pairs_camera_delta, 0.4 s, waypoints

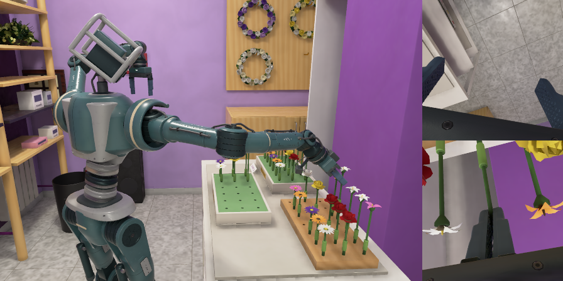R 460 141 1095, 71 68 21, -4 -26 97, 4. L -338 -234 1518, 0 96 26, -83 -15 54, 110. Base. Camera 639, 0 -96 -26

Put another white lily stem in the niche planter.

R: position x=-73 y=-26 z=+2 rotation rx=+0.3 ry=+0.1 rz=+0.4 grip=-4 | L: position x=+0 y=+0 z=+0 | base forward=+0 left=+0 turn_left=+0.0
